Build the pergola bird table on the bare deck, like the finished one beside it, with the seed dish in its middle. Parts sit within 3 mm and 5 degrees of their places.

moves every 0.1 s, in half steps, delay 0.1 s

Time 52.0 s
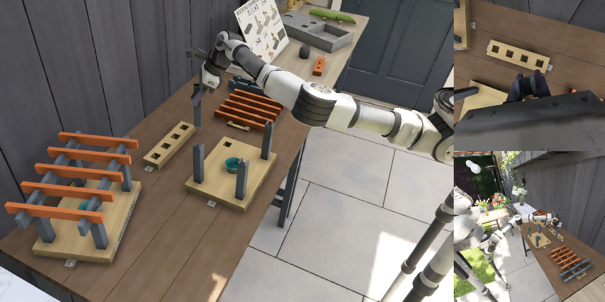C541 R480667503454589495487499599023e556618430

R536496475499460498500
R537498476500462500500
R537498476500462500500
R537498476500460500500
R537498476499460498500
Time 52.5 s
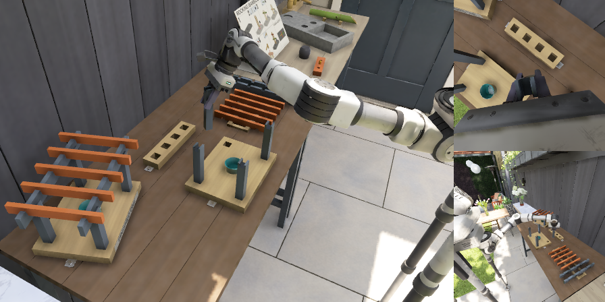C541 R489666496459589479453499588023e557615429

R537500476499462498500e500502497
R540502477500462500500
R540504477500460500500
R538506478500460500500
R537512479499462498500
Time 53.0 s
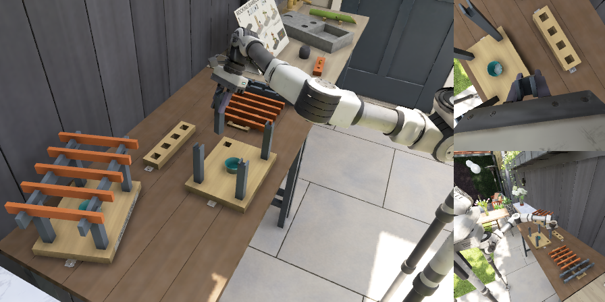C541 R500666490469589466425499566023e557615429

R534518479499464498500e502496499
R524524486500472500500e503490500
R514528492500482500500e501498502
R506524498502490499500e498506501
R502516499
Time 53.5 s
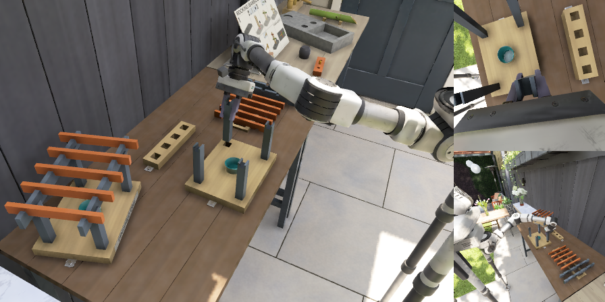C541 R506672486479589459411500545023e557615429

R500508500
hold
R500502500
hold
R500500500
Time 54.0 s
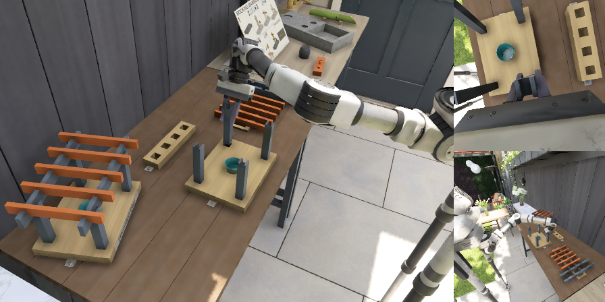C541 R506674486480589459410500544023e557615429

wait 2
R500504500
R500508500
R500510500
R500510500
R500510500
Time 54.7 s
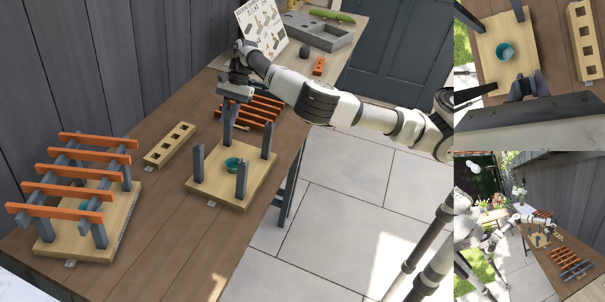C541 R506675486480589459410500544023e556616429

R500512500
R500512500
R500512500
R500510500
R500510500
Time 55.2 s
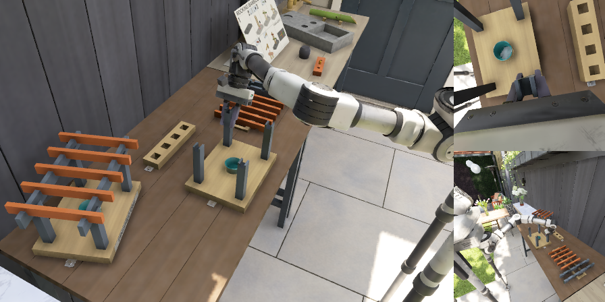C541 R506678486480589459410500544023e556618429

R500512500
R500512500
hold
hold
hold
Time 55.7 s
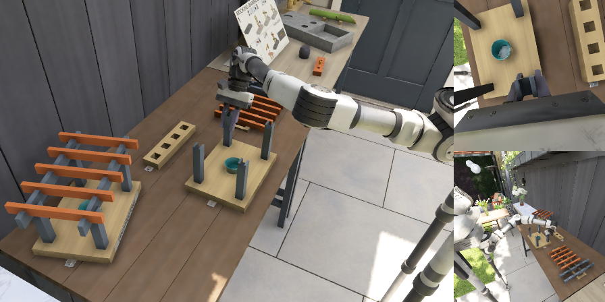C541 R506681486480589459410500544023e556618429

R500500500500500500517
hold
hold
hold
hold
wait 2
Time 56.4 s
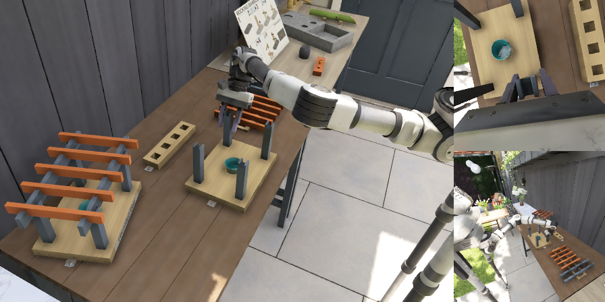C541 R506681486480589459410500544040e556618429

hold
hold
hold
hold
hold
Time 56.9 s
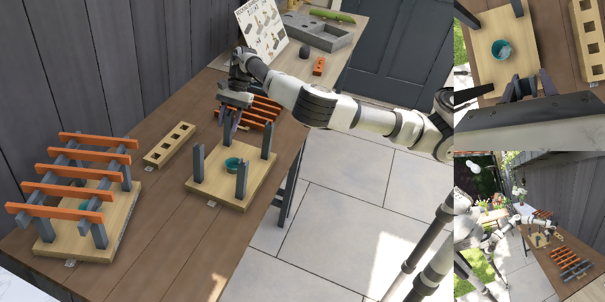C541 R506681486480589459410500544040e556618429

hold
hold
hold
hold
hold
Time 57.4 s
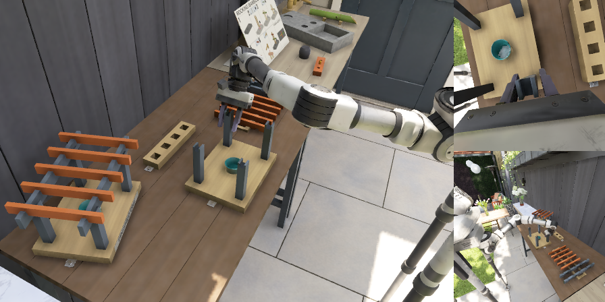C541 R506681486480589459410500544040e556618429

hold
hold
hold
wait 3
R503482505
R505464511
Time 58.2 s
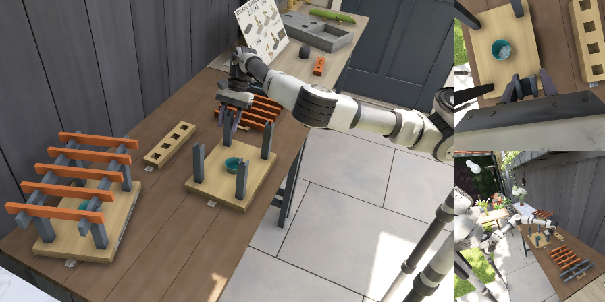C541 R506680487480589459410500544040e556618429

R507448517
R510446518
R508452514500504500500
R505460514500508500500
R510462525500516500500
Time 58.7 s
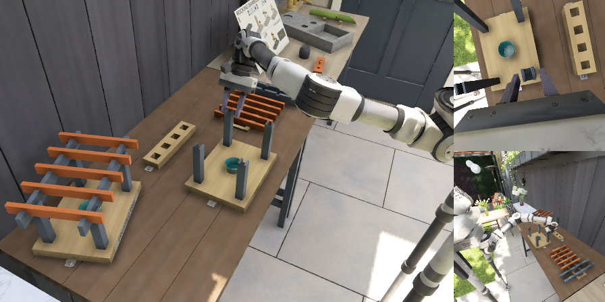C541 R508667491479589460412500547040e558612432

R516460540500526500490
R523472554500532500500
R528486561500536500500
R530500567499538498500
R530508572500538497500
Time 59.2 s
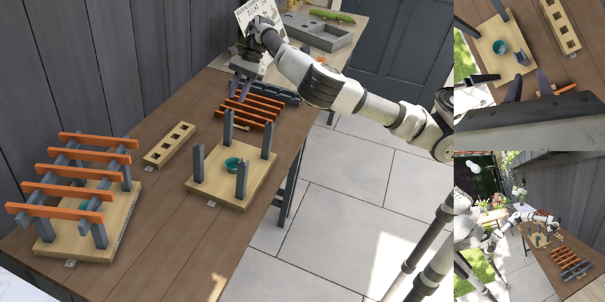C541 R514661505468589467429500570030e559608437

R531516573502536499500
R532520570500536500500
R532522570500538500500
R533522572502538499500
R532520570502536499500
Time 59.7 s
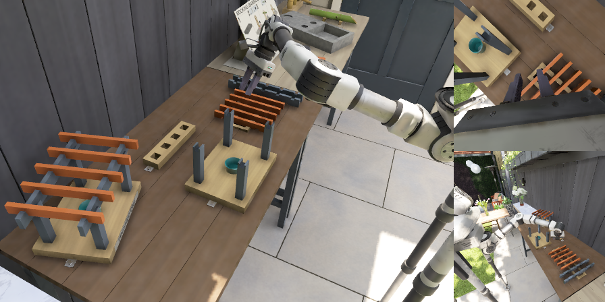C541 R523666523460589480456500590030e560611446

R532520570500536500500
R532520570500538500500
R532520570500538500500
R534520569502536499500
R535522571502536499500
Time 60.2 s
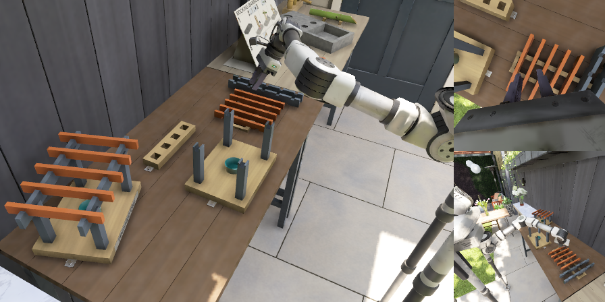C541 R531671542456590494488500599030e561614455

R534522574502538499500
R535522575500538500500
R537524577501538502500
R538528579501536502500
R535530575502534499500
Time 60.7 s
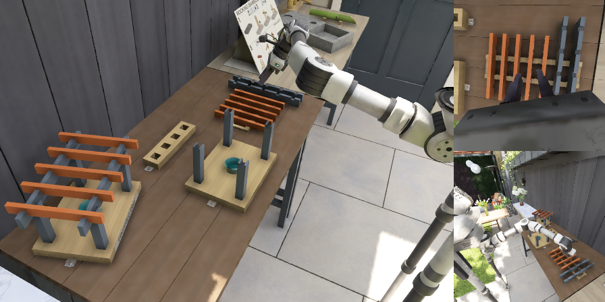C541 R541678562457590510522500598030e564619466

R533532572502532499500
R526534558500528500500
R518534543500522500500
R507534527500514500500
R500532514500508500500
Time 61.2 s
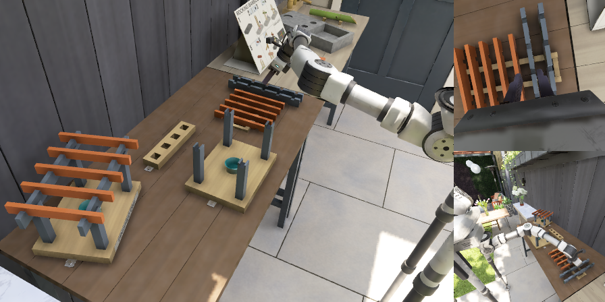C541 R547686576460590519543500590030e567625475

R497524507
R498514501
R500506500
R500504500
hold
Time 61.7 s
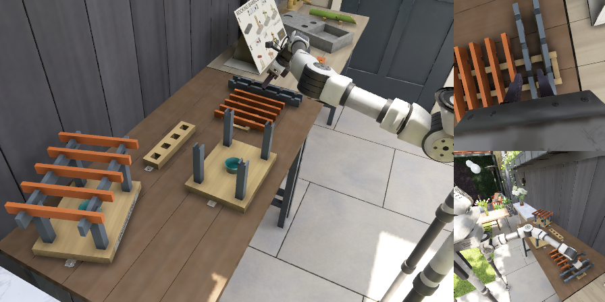C541 R546690577461590520544500590030e568628475

hold
hold
R497514500
R493528500
R491540501
R491540501
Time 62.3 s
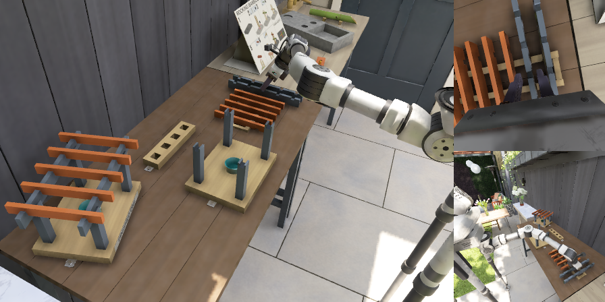C541 R545695577461590520544500590030e568630476

R492536503
R495528503
R497516502
hold
hold
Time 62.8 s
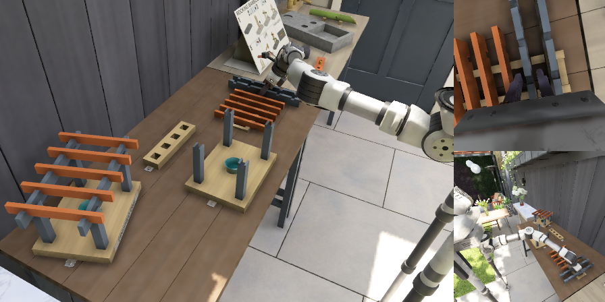C541 R544701577461590520544500590030e568634477

R502500499500500500476
hold
hold
hold
hold
hold
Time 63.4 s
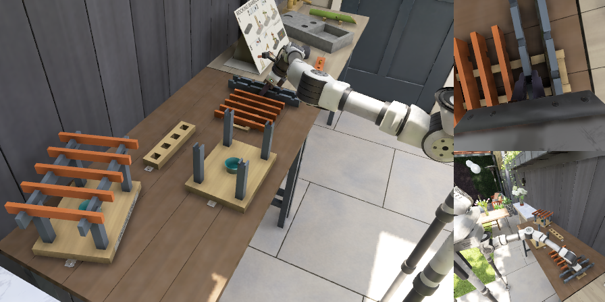C541 R544701577461590520544500590011e568634477

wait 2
R498482501
R496462498500498500500
R487450482500492500500
R476448466500484500500
R458448444500476500500
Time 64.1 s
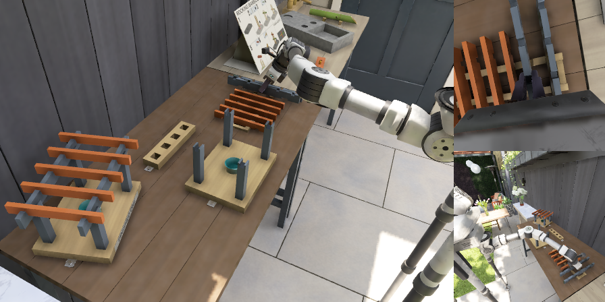C541 R542694575460590518541500591011e567629474

R448450429500470500500
R440458417500468500500
R439462416500466500500
R438464414500464500500
R441464415500462500500
